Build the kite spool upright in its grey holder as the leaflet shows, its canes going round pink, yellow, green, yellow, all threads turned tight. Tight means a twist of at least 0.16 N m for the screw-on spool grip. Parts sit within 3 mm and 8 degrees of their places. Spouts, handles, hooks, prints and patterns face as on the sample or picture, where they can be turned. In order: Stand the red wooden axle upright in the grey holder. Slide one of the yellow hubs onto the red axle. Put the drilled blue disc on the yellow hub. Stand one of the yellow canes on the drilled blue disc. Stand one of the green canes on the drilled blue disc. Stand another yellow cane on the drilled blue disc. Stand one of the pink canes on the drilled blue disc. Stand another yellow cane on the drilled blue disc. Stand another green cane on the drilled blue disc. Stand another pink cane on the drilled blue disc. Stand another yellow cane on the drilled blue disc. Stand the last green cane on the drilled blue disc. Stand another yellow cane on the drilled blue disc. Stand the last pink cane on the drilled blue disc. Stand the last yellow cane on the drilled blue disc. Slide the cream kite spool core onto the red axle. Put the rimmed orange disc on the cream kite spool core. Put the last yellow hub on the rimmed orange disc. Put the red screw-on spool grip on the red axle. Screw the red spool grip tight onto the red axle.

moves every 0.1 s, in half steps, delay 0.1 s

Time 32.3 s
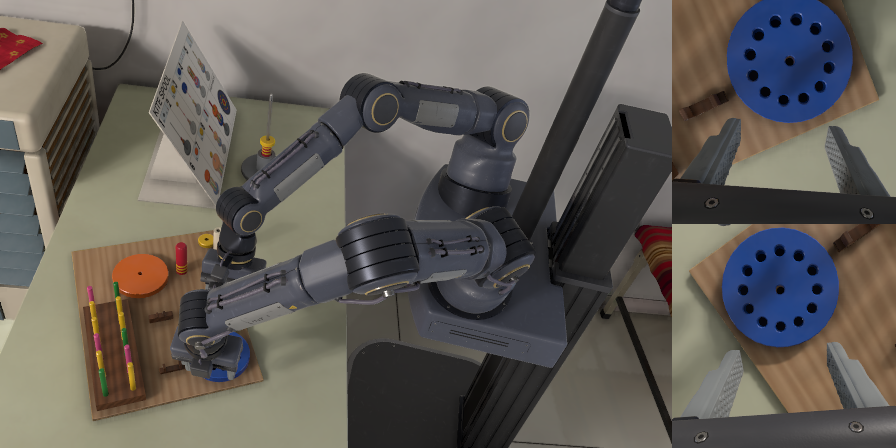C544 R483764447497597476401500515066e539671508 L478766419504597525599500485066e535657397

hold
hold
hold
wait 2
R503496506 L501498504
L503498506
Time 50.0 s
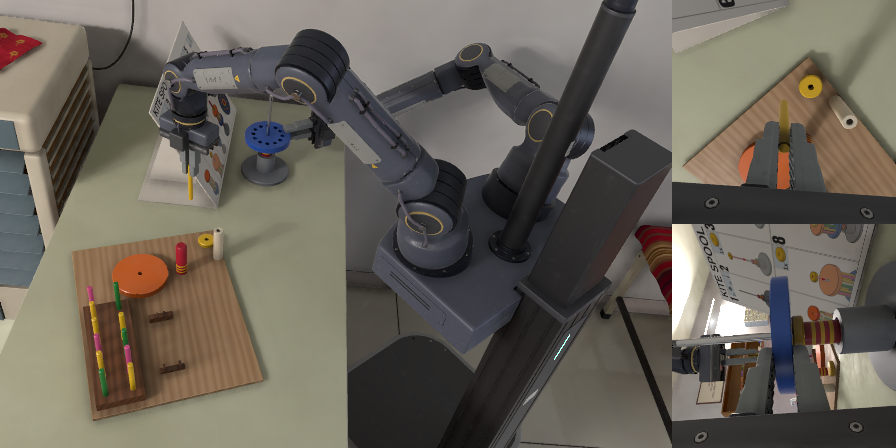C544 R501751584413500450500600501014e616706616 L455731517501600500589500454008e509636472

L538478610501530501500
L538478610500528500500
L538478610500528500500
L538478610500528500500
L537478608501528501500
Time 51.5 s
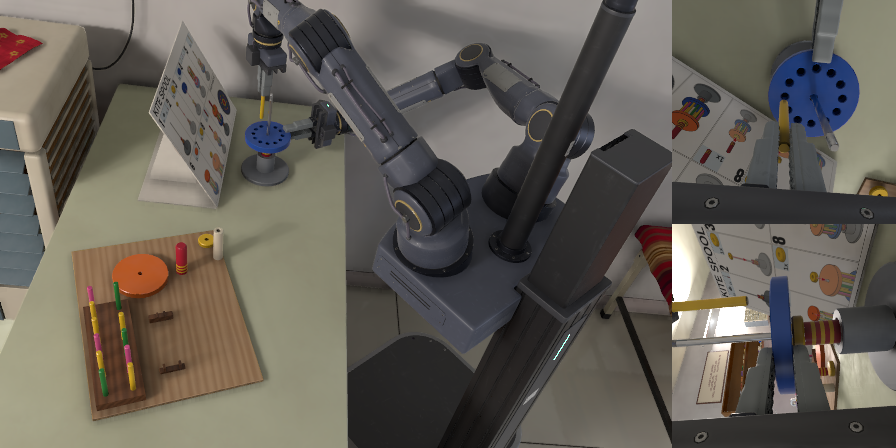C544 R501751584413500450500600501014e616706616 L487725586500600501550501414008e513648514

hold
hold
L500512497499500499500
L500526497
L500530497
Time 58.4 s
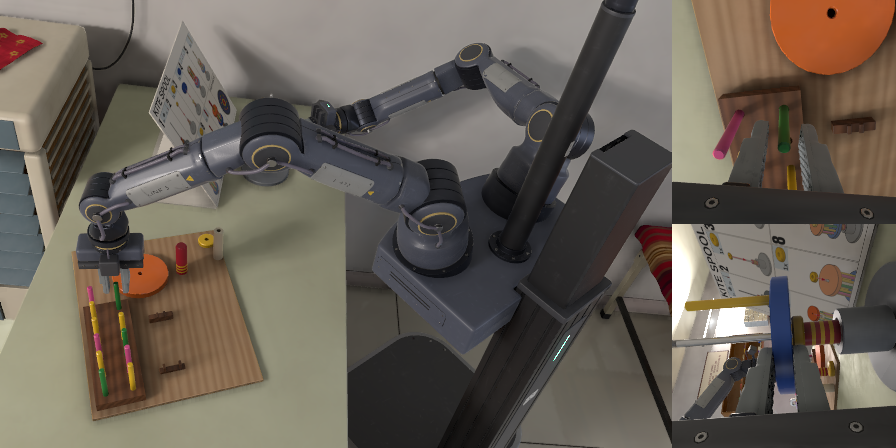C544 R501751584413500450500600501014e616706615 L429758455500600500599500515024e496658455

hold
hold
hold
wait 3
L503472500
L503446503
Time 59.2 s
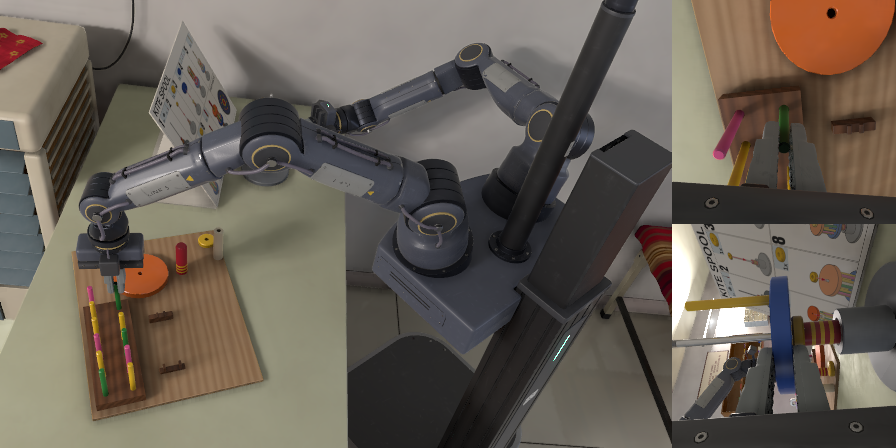C544 R501751584413500450500600501014e616706615 L429758455500600500599500515008e496658455

L510430518500502500500
L520428539500506500500
L532442570500510500500
L542460591500514500500
L547472604500516500500
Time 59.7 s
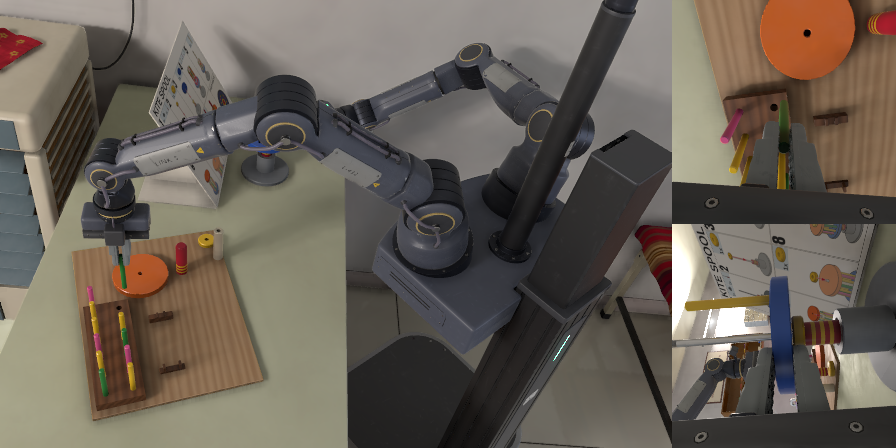C544 R501751584413500450500600501014e616706616 L432743462500600500599500512008e501647458

L547474604500516500500
L547476607500516500500
L548474608501516499500
L547474607501516499500
L547476604500516500500
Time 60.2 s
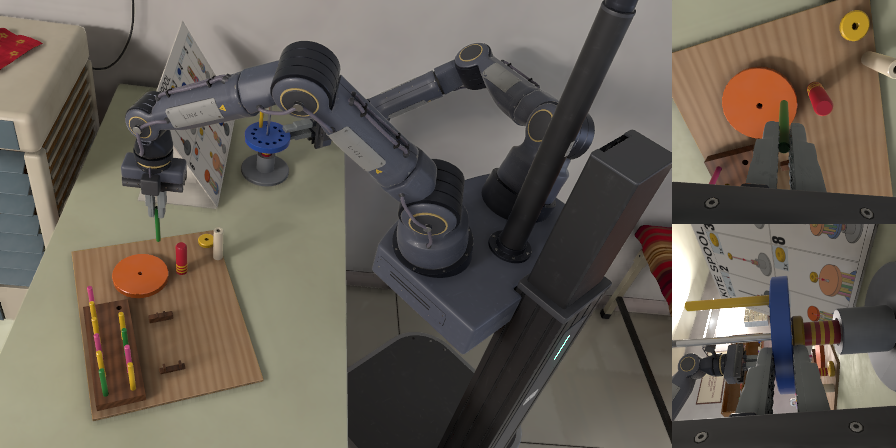C544 R501751584413500450500600501014e616706615 L443737490500600500600500497008e507638467

L547476604500518500500
L548474605500518500500
L547474607500516500500e503498534
L548476605500516500500
L548476605501516499500
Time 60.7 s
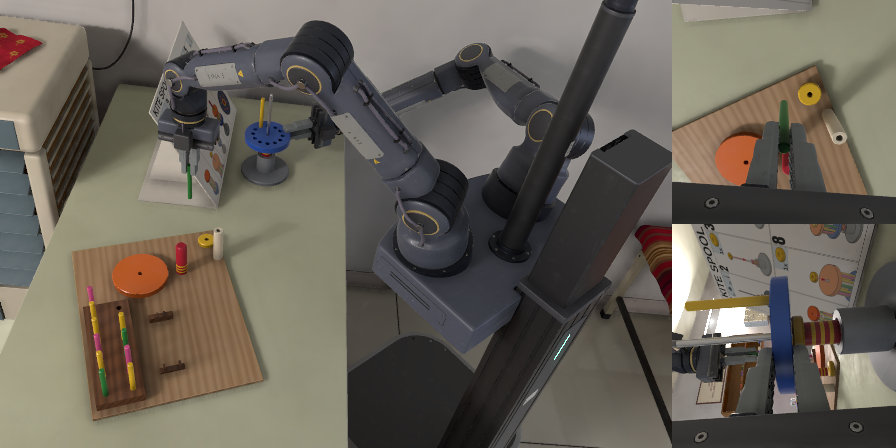C544 R501751584413500450500600501014e616706615 L455731518500600500598500482008e511635476

L547476607501516499500
L545476606500516500500
L547474607500516500500
L547474604501516501500
L547476604501516501500
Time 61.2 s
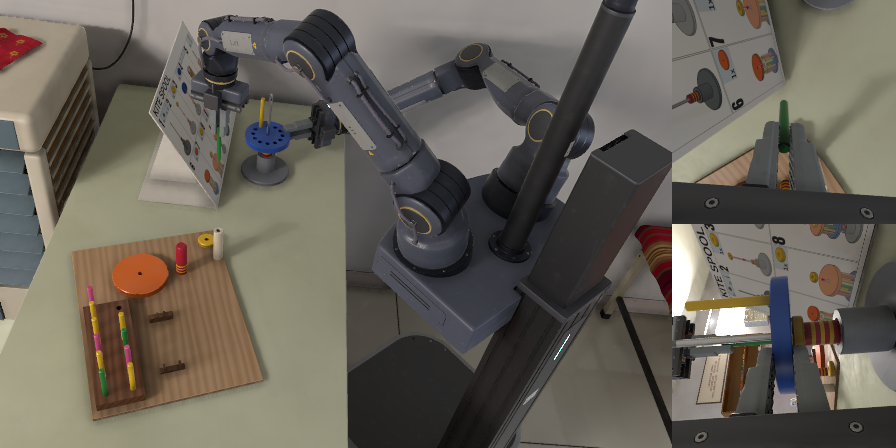C544 R501751584413500450500600501014e616706615 L467725545501600500595499468008e511636488

L545480603500516500500
L545484603500514500500
L541498593500510500500
L535512579501506501500
L528522563
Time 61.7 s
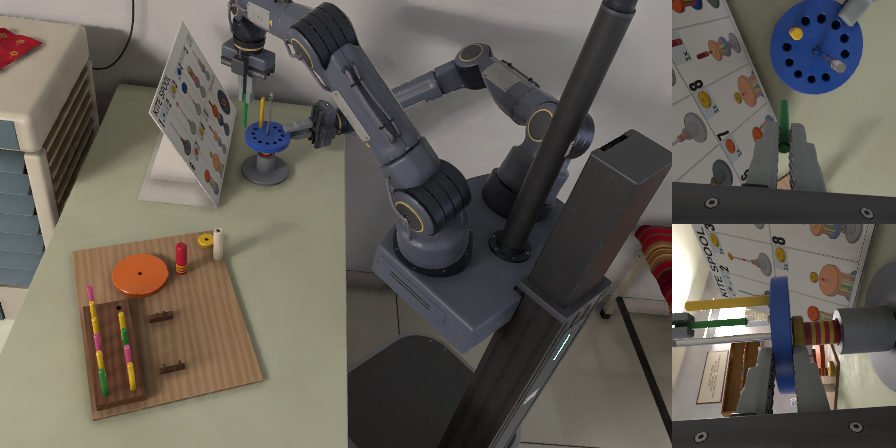C544 R501751584413500450500600501014e616706616 L478721572500600499590499456008e513641505

L523524551
L516516530
hold
hold
hold
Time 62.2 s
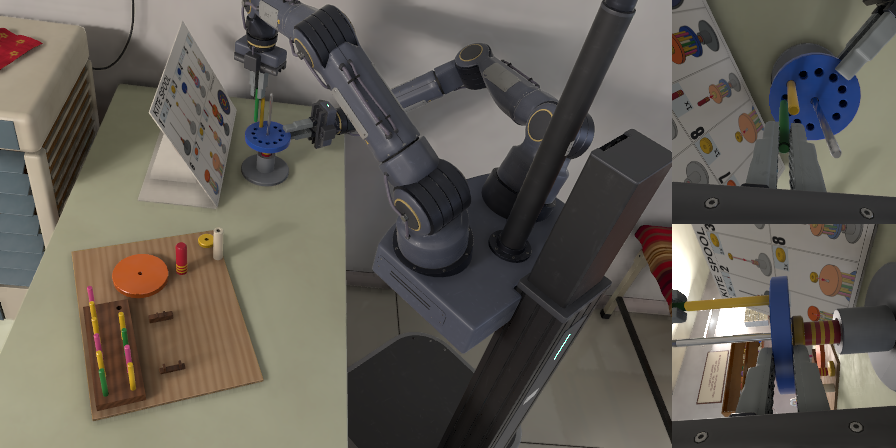C544 R501751584413500450500600501014e616706616 L483726583500600500589500455008e515646514

hold
hold
L500500497
hold
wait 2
L503512497499500499500
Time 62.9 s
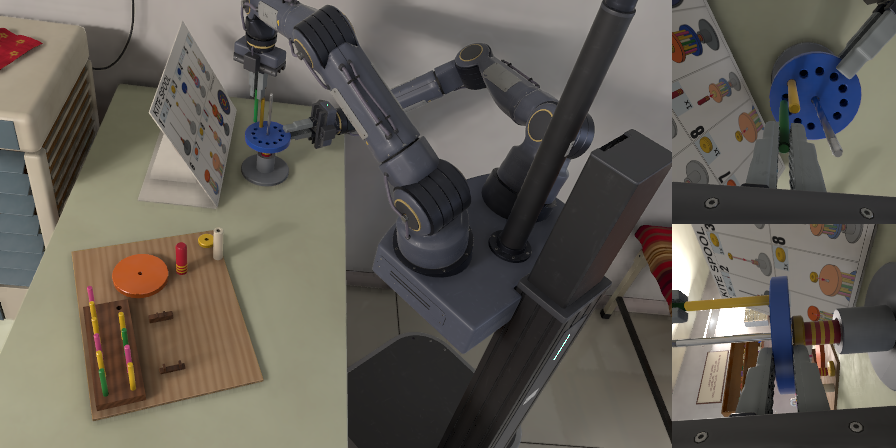C544 R501751584413500450500600501014e616706616 L483726583500600500589500455008e514646514

L506524497
L504526499
L503520497
L503516497
L503516497
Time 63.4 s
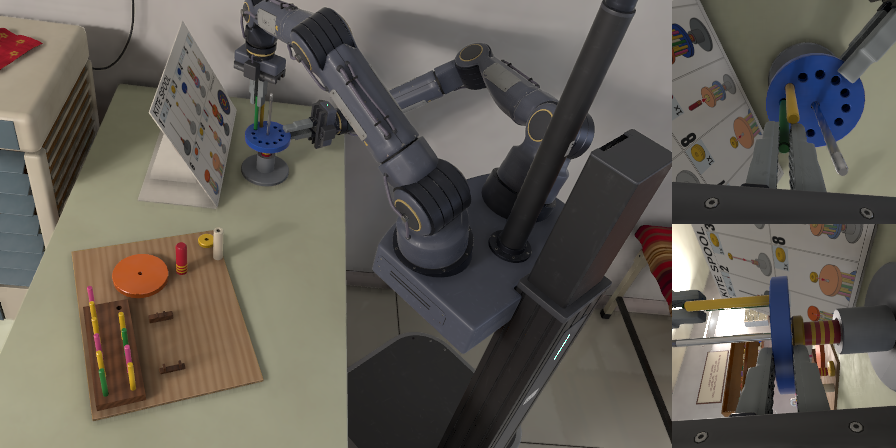C544 R501751584413500450500600501014e616706616 L483731583501600499589499455008e514648515

L501516499
L501516499
L501512499
hold
hold
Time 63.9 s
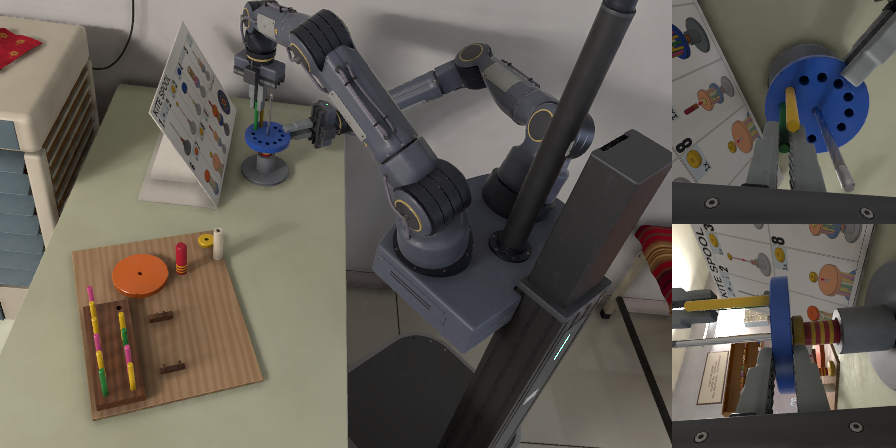C544 R501751584413500450500600500014e616706616 L483734583501600500589499455008e513649515

L501498499
hold
hold
hold
L501500499500500500516
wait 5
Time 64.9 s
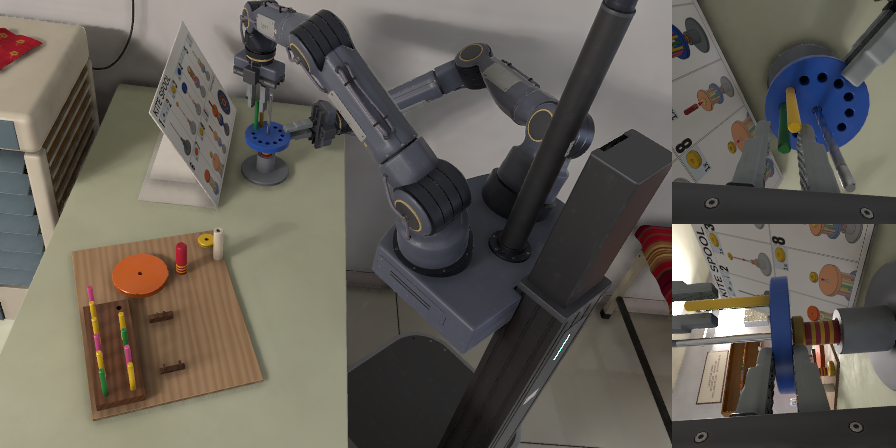C544 R501751584413500450500600501014e616706616 L483734583501600499589499455024e513649515

L503488497
L503464497
L497442492
L487436473500494500500
L471448447500488500500
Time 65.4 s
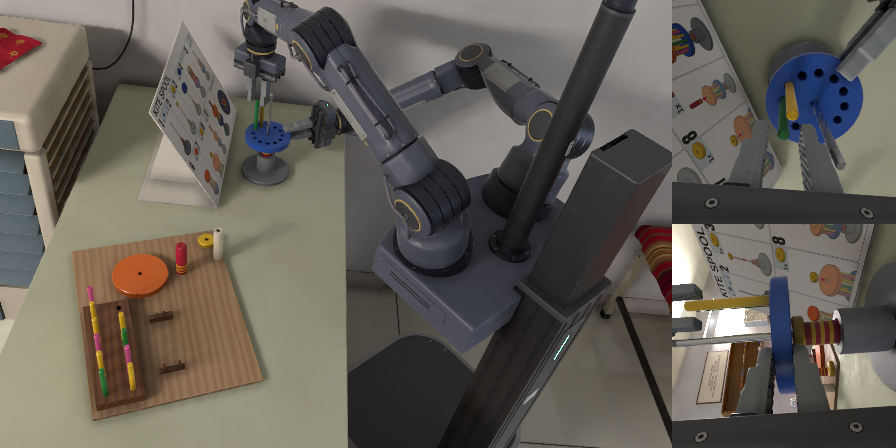C544 R501751584413500450500600501014e616706616 L482726582501600500589499455024e514645512

L454474421500482500500
L444500403500478500500
L442510399500476500500
L442510399500476500500
L441510400500476500500
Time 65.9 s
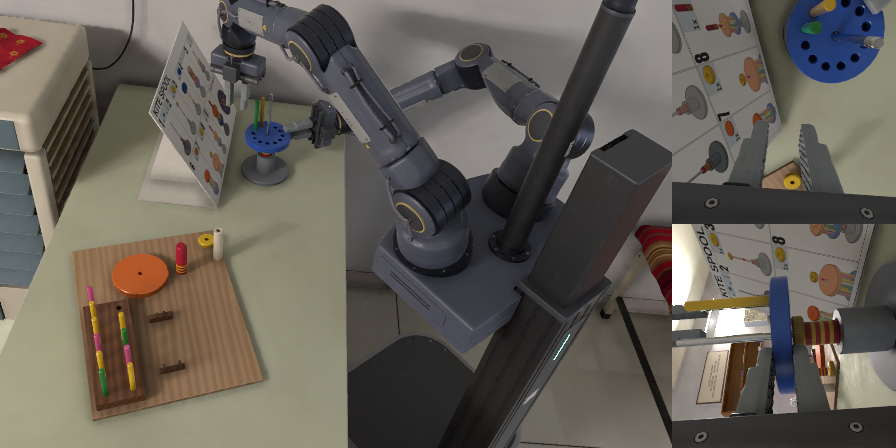C544 R501751584413500450500600501014e616706616 L469723560501600500596499472024e511639497

L444510400500476500500
L444510397499476501500
L446510397499476501500
L451512396500476500500
L455514397500476500500
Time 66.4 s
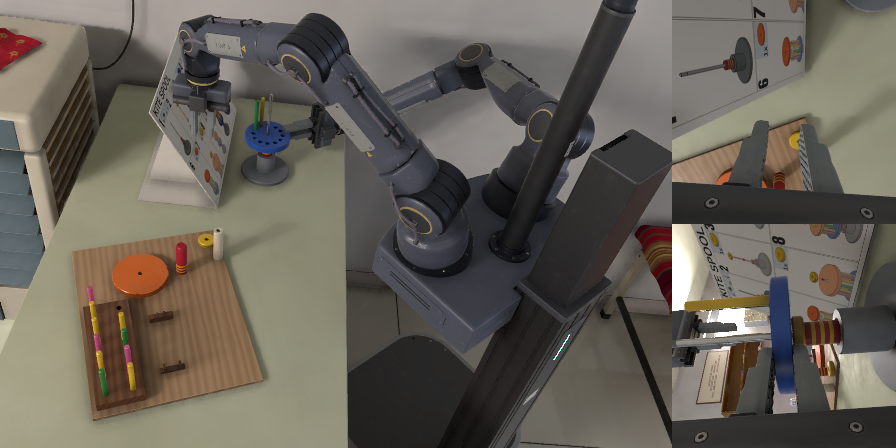C544 R501751584413500450500600501014e616706616 L455726536500600500600500492024e509638487

L458514394499476501500
L462516393499476501500
L468518390500474500500
L470518390500474500500
L473520390500474500500
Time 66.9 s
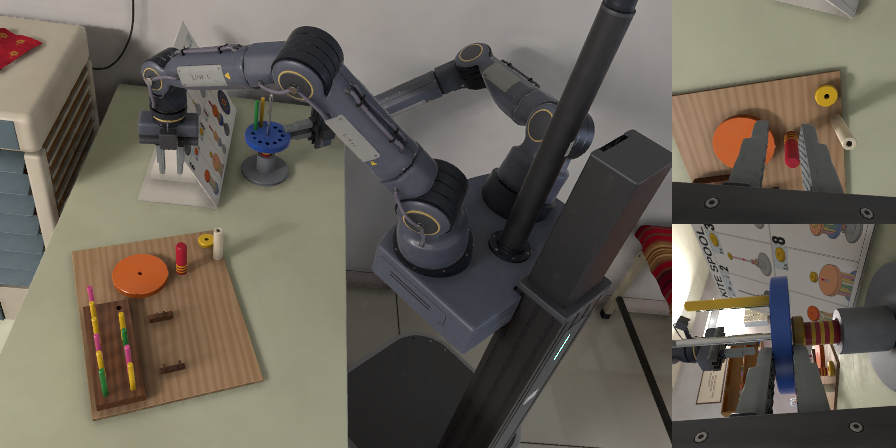C544 R501751584413500450500600501014e616706616 L443731506501600500599499516024e507638473

L476522387500474500500
L482522390500474500500
L484522384499474501500
L489522388499474501500
L490524387499472501500
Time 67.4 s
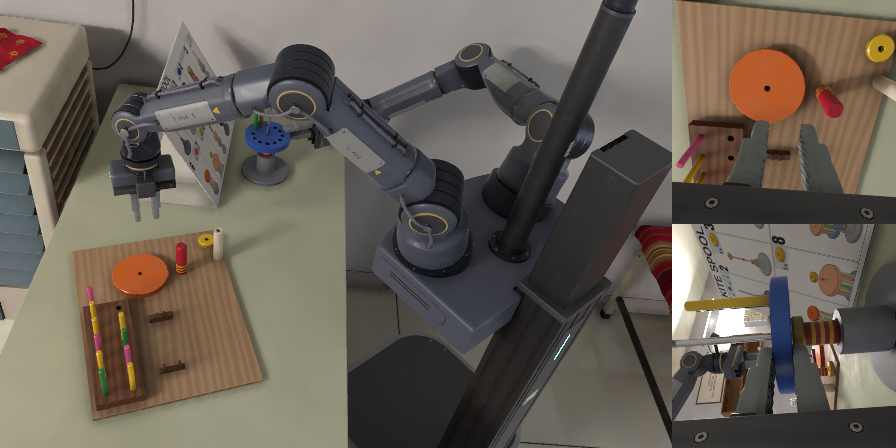C544 R501751584413500450500600501014e616706616 L438736480501600500593499537024e505640465

L493526390500474500500
L494526388500474500500
L497526388500474500500
L499522398499476501500
L499518412499480501500
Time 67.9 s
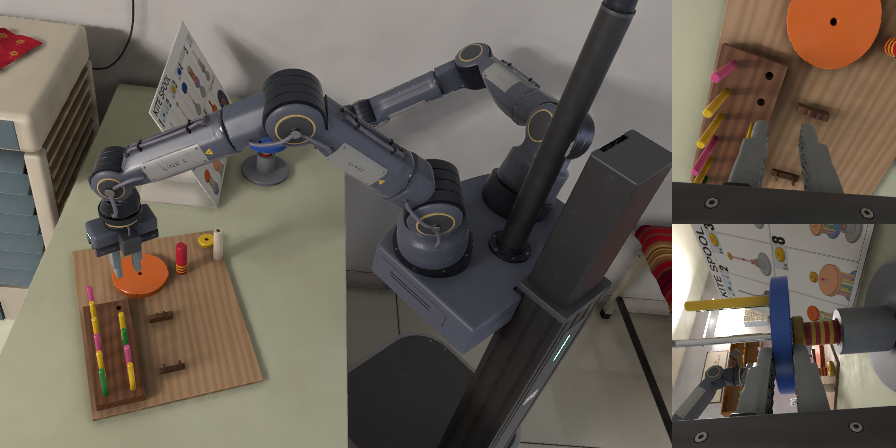C544 R501751584413500450500600501014e616706615 L435744451501600500581499558024e503646455

L498512439499486501500
L501506470
L501500490500498500500
L503496500
hold
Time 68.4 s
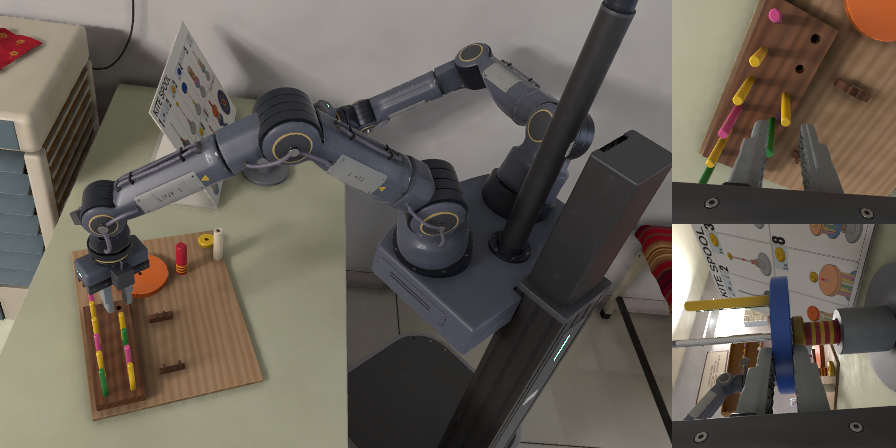C544 R501751584413500450500600501014e616706615 L434747437501600500575500567024e502650451

hold
hold
L504496501
hold
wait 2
L504514499501500501500
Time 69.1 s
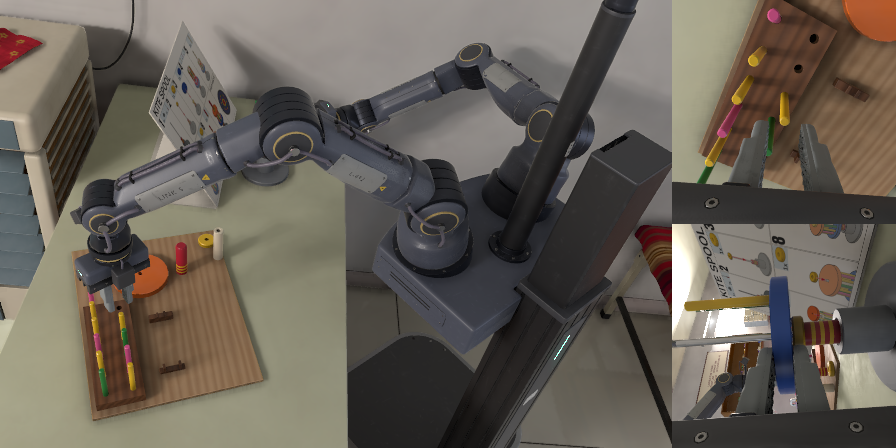C544 R501751584413500450500600501014e616706615 L435747437501600499575500567024e502649451

L506530500
L506538500501498501500
L504536501
L504534499
L503530500
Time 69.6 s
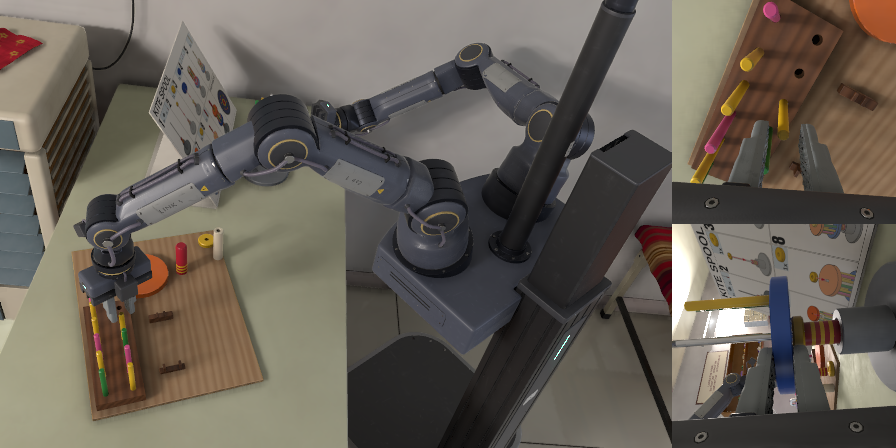C544 R501751584413500450500600501014e616706615 L435755437500600500574500567024e500652450

L503518500
hold
hold
L503496500499500501476
hold
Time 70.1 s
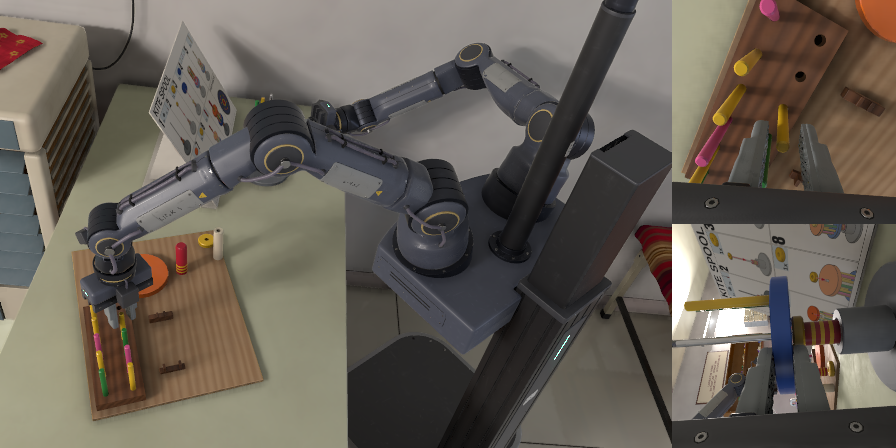C544 R501751584413500450500600501014e616706615 L435758437500600500574500567024e499655450

hold
hold
hold
hold
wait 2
L501474499
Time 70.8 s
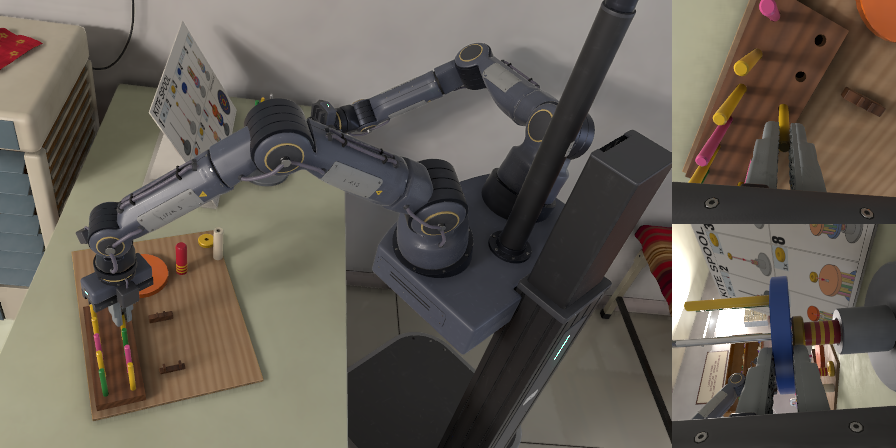C544 R501751584413500450500600501014e616706615 L435758437499600500574500567008e499654450

L503448503
L509430517500504500500
L516428538500506500500
L526444568500510500500
L534460594500514500500
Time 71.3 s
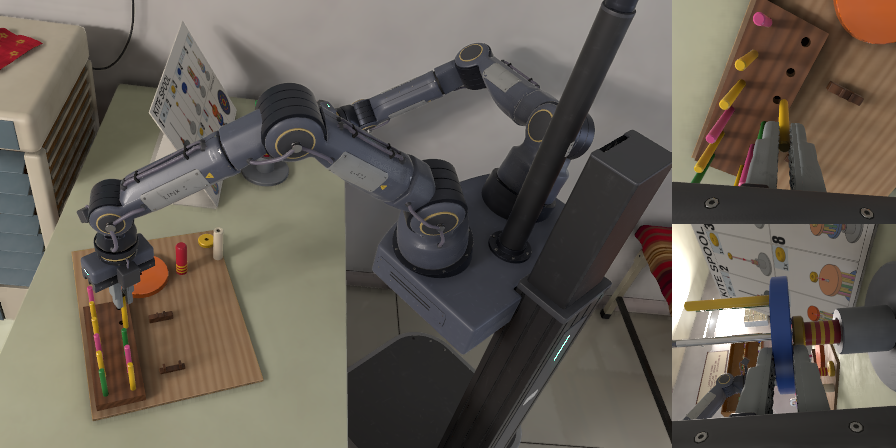C544 R501751584413500450500600501014e616706615 L437746440499600500575501566008e503647452

L538472607501516499500
L538474607501516499500
L538476607500516500500
L538476607500518500500
L540476608500518500500
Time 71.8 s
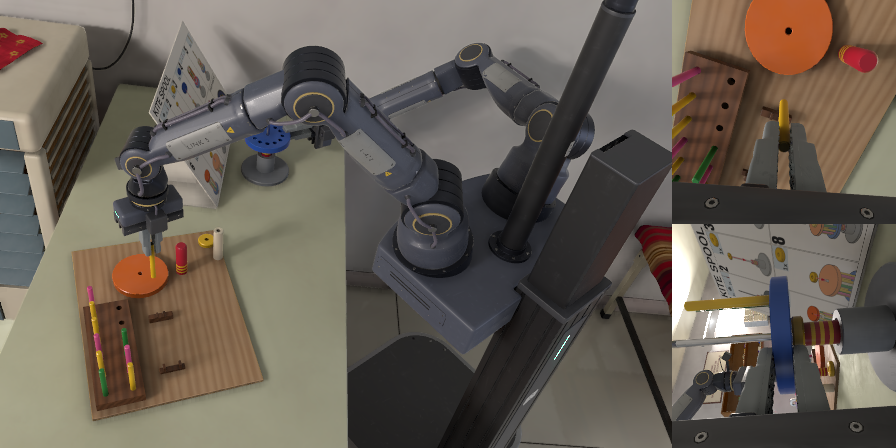C544 R501751584413500450500600501014e616706615 L445739467499600500584500555008e511636460

L538476607500516500500
L538478607501516499500
L538476607501516499500
L538476604501516501500
L540476608501516501500
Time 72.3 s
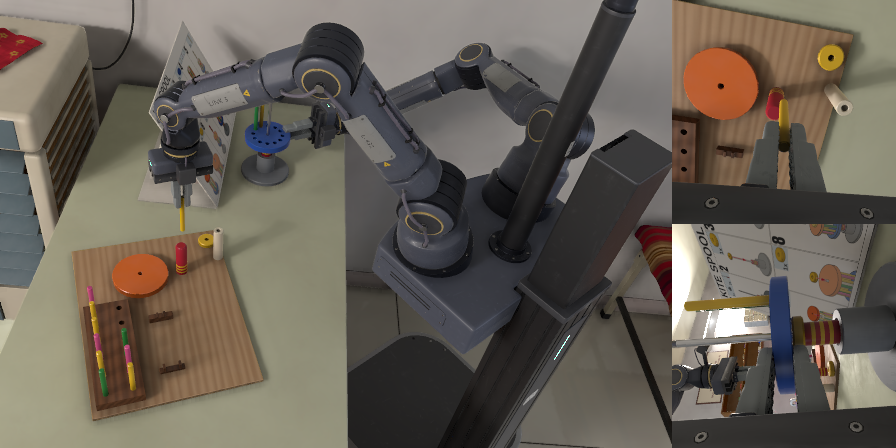C544 R501751584413500450500600501014e616706615 L455733495500600500591500542008e515631468

L538476607500516500500
L537476608500516500500
L537478606500516500500
L539478606500516500500e492510540
L538476604501516499500e492512543
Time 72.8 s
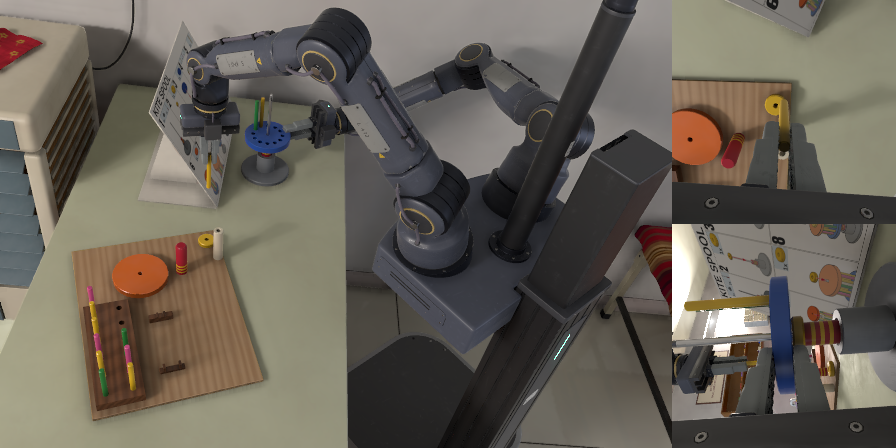C544 R501751584413500450500600501014e616706615 L464727523499600500596501528008e516630478

L538476607501518499500
L538478607501518501500
L538478607501516501500
L538480604500514500500
L537484603500514500500
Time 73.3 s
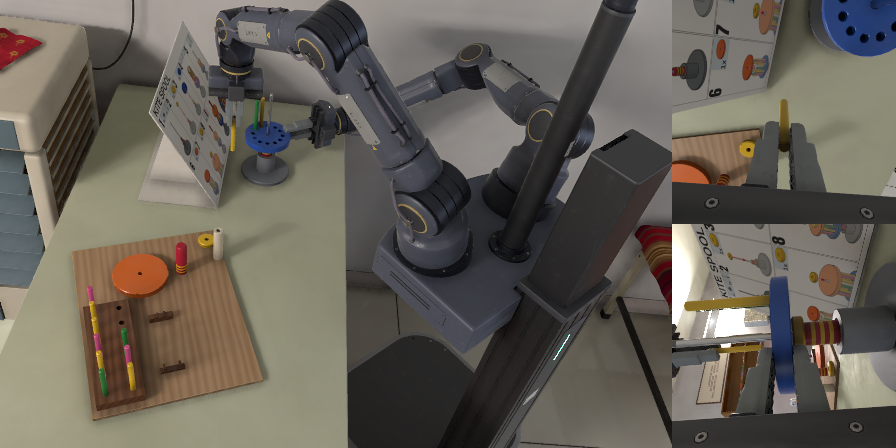C544 R501751584413500450500600501014e616706616 L473722551499600501599500513008e516633491

L532500593500510500500
L529514579501506501500
L525522566
L519522552
L510516530
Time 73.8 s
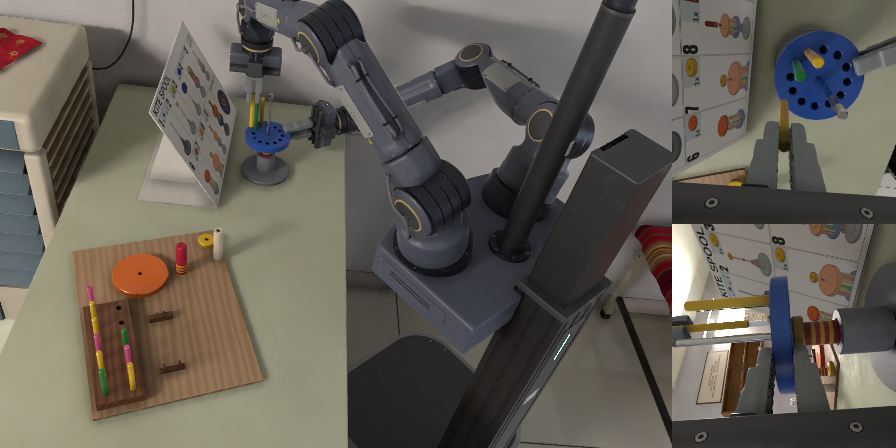C544 R501751584413500450500600501014e616706616 L481723574499600500600501505008e516640507

L506506508
hold
hold
hold
hold
L500498497
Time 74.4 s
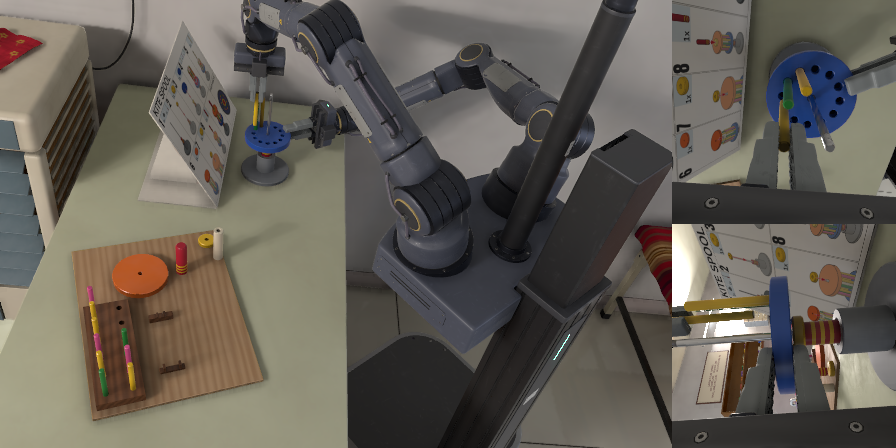C544 R501751584413500450500600501014e616706616 L483725578499600501600501505008e516642510

hold
L500498497
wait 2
L500514500499500499500
L499528501
L499532499
L499524499
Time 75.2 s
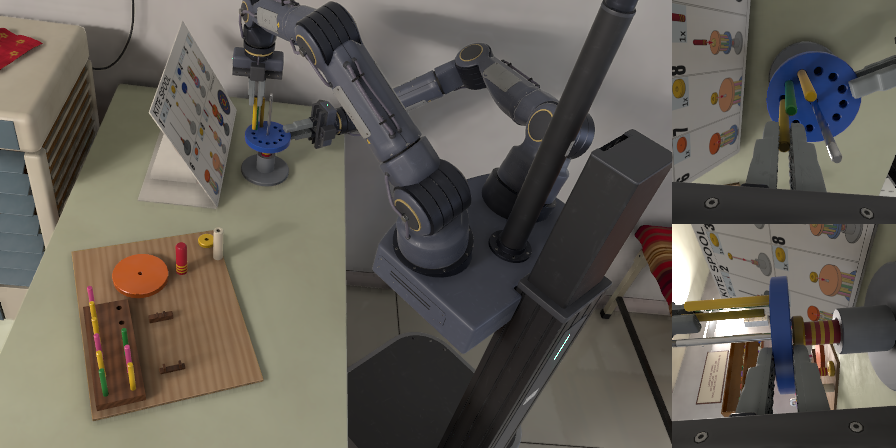C544 R501751584413500450500600501014e616706616 L482729578500600500600500505008e515643511

L501520499
L503518500
R501498499499500501500 L501518499
L501518499
L501512499
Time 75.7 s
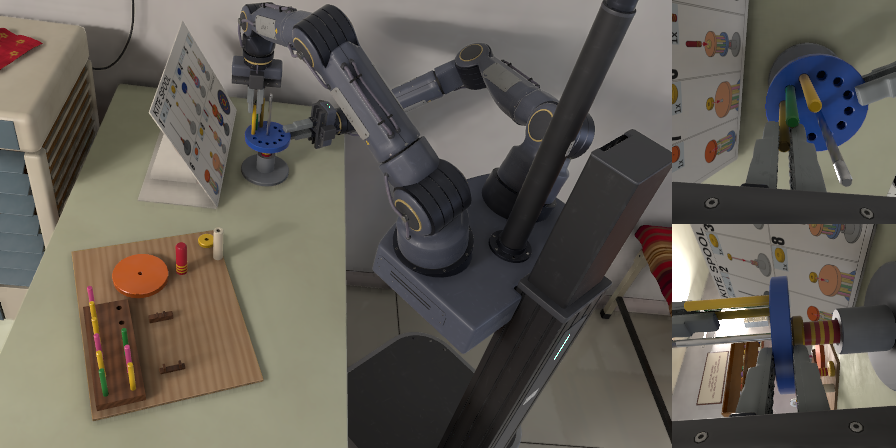C544 R501751584413500451500600500014e616706615 L482734578500600500600500505008e514645512

hold
hold
L501498499
hold
hold
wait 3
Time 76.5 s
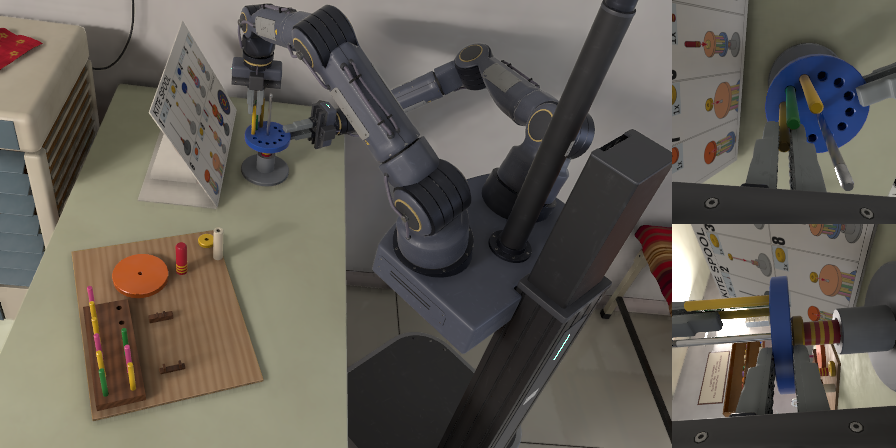C544 R501751584413500450500600500014e616707615 L482734578500600500600500505008e514646512

hold
hold
L501498499500500500516
hold
hold
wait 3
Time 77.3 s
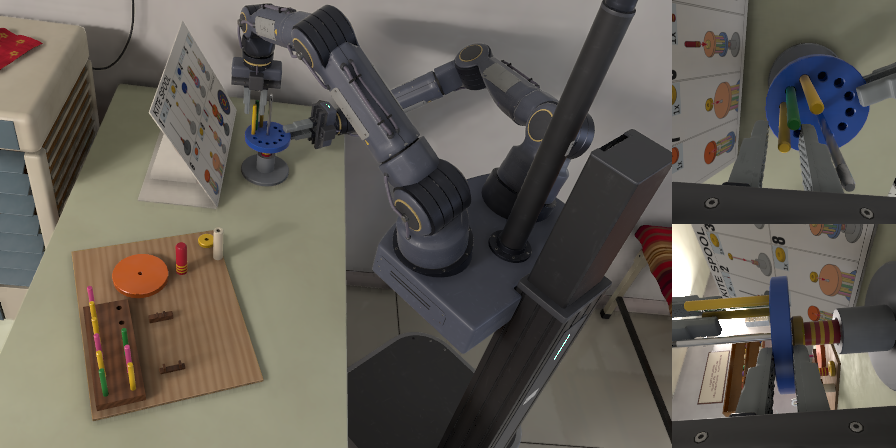C544 R501751584413500450500600500014e616706615 L482734578500600500600500505024e514646512

L501492499
L501472499
L500450494
L491440475500494500500
L480448452500488500500
L464478425500480500500
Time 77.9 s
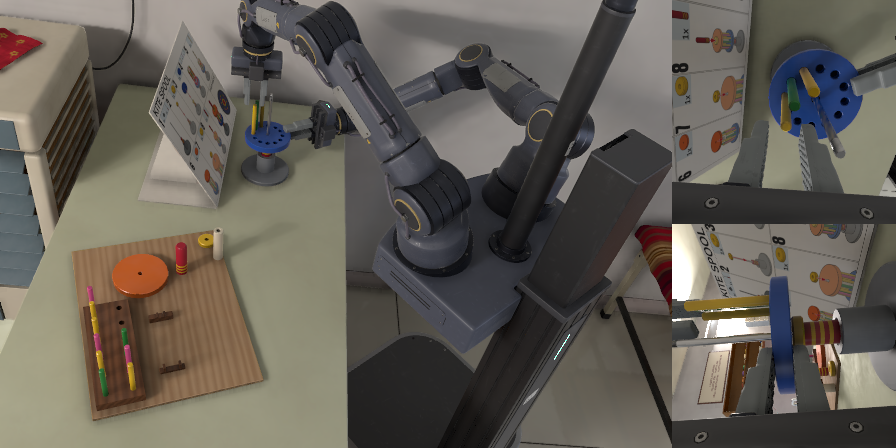C544 R501751584413500450500600500014e616706615 L481726576500600500600500507024e515642510

L455506406500476500500
L451518396500472500500
L449520395500472500500
L451520396500472500500
L451520399499474499500
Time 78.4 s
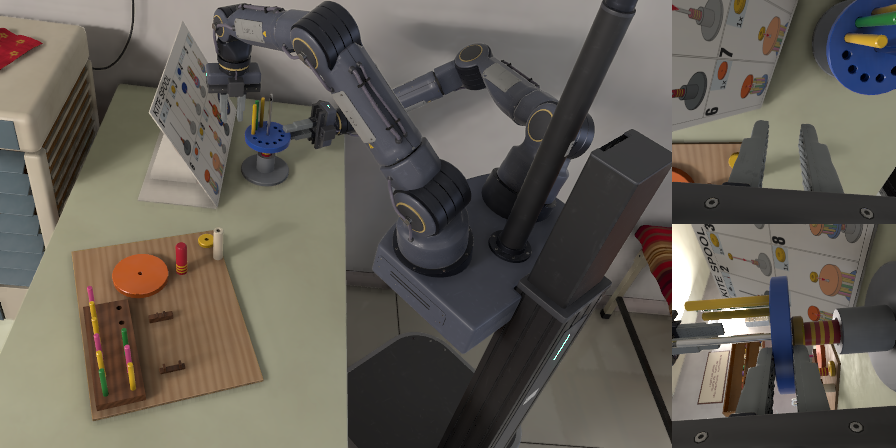C544 R501751584413500450500600500014e616706615 L469726553500600500596500528024e513636495

L451518399500472500500
L452520397500472500500
L451518396499472501500
L454518399499474501500
L451518399500474500500
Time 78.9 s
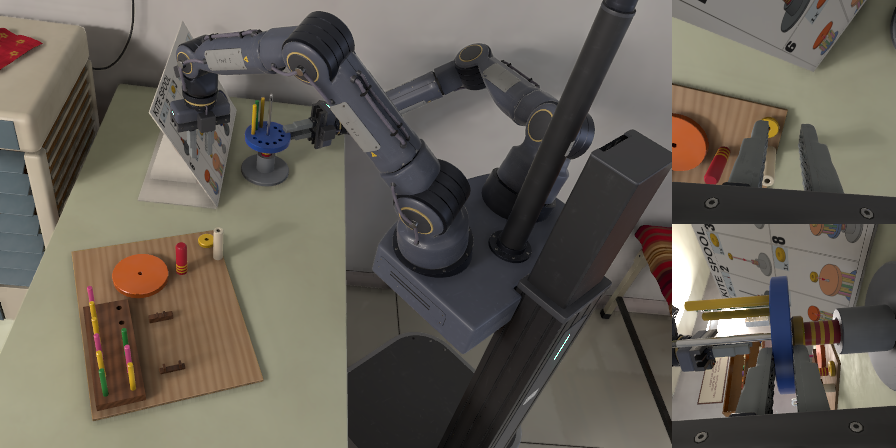C544 R501751584413500450500600500014e616706615 L456731527500600500586500551024e511636484

L452520397500472500500
L452520397500472500500
L452520400499474501500
L451520399499474501500
L449520397500472500500
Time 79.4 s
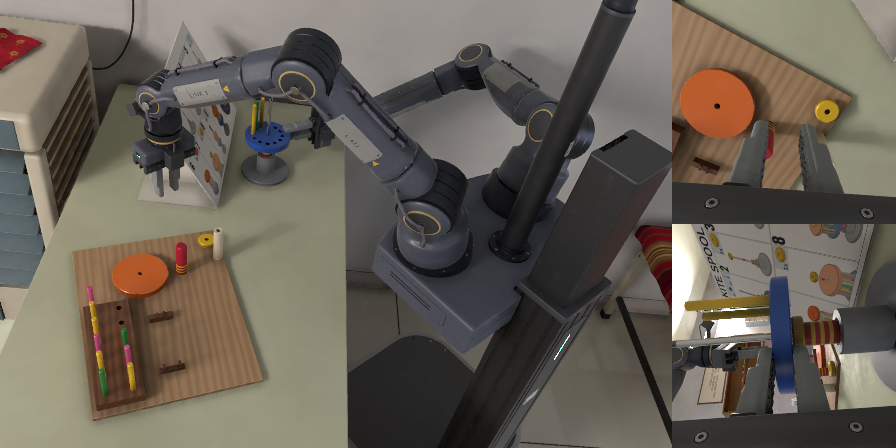C544 R501751584413500450500600500014e616706615 L443737501500600500571500570024e506639475

L452518400500472500500
L452518397500472500500
L454518402499474501500
L454518399499474501500
L454518399499472501500
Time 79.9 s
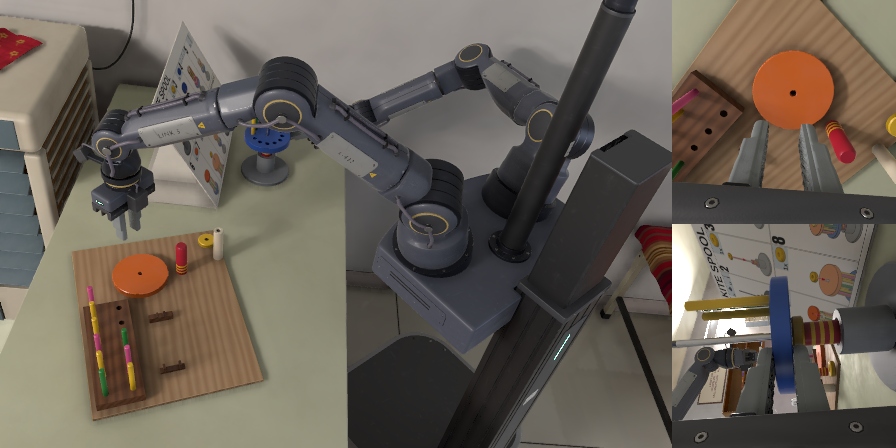C544 R500751584413500450500600500014e616707615 L429742474501600500552500586024e499648467

L455518403500474500500
L461514420501478501500
L471510438500484503500
L487504468499492501500
hold
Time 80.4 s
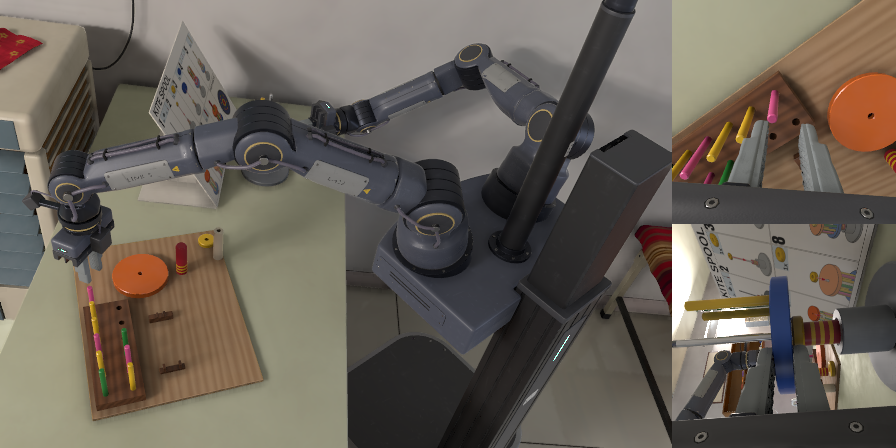C544 R500751584413500450500600500014e616707615 L418747452500600500533500594024e492663460

hold
hold
hold
hold
L504496501
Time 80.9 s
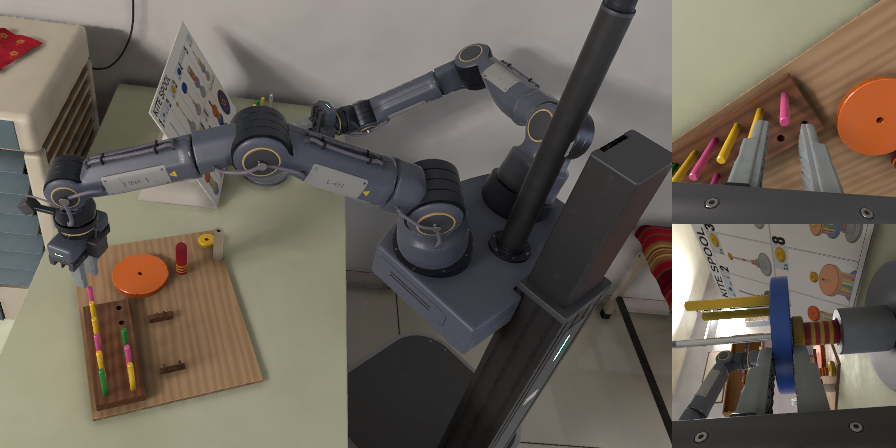C544 R500751584413500450500600500014e616707615 L417747450500600500532500595024e492665459

hold
hold
L503500500
L503512500
L506528500501498501500
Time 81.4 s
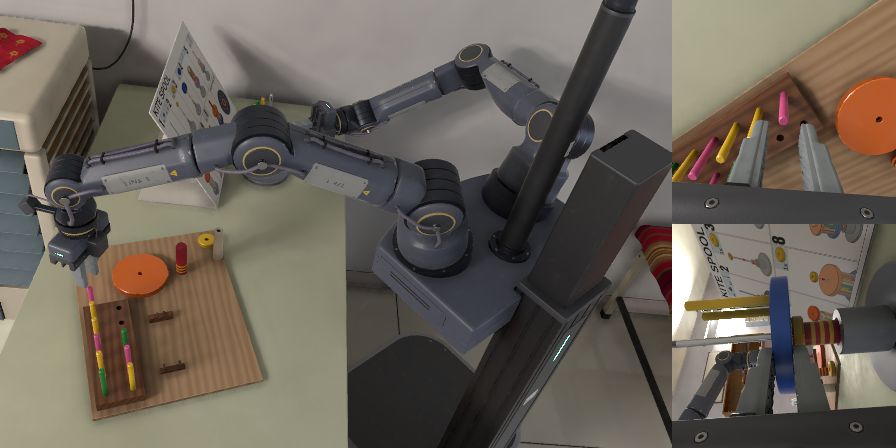C544 R500751584413500450500600500014e616707615 L418747450500600500532500595024e492665459

L506534500
L504534501
L503532500
L503530500
L503518500
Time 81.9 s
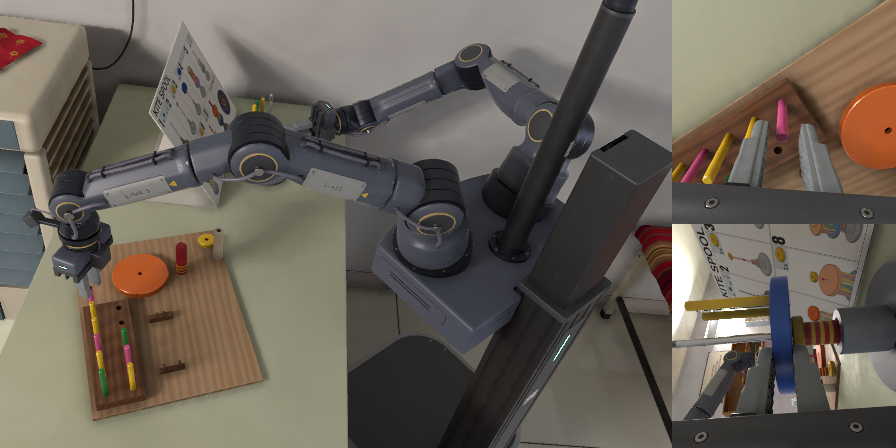C544 R500751584413500450500600500014e616707615 L418756451500600500531500595024e491668459

hold
hold
L503496500500500500476
hold
hold
hold
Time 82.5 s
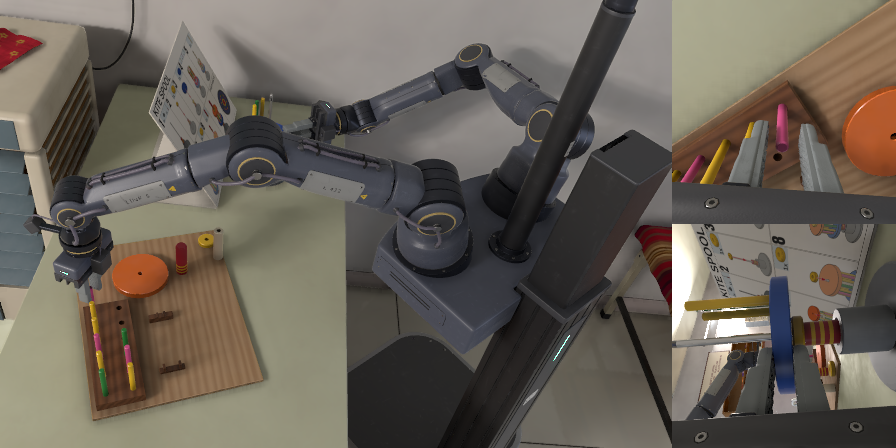C544 R500751584413500450500600500014e616707615 L418758451500600500531500595024e490670459

hold
hold
hold
hold
L503472500
L504448501
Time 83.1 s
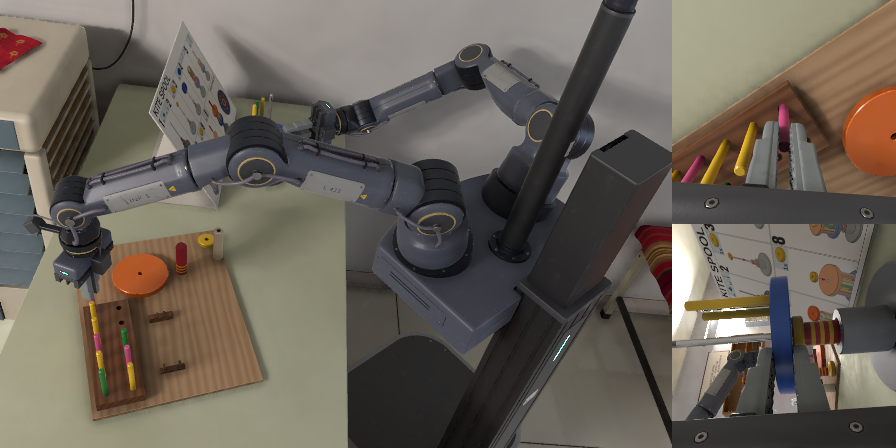C544 R500751584413500450500600500014e616707615 L418758451500600500531500595008e490669459

L516428513
L530430529500498500500
L549438553500496500500
L566456573500494500500
L577468584500494500500
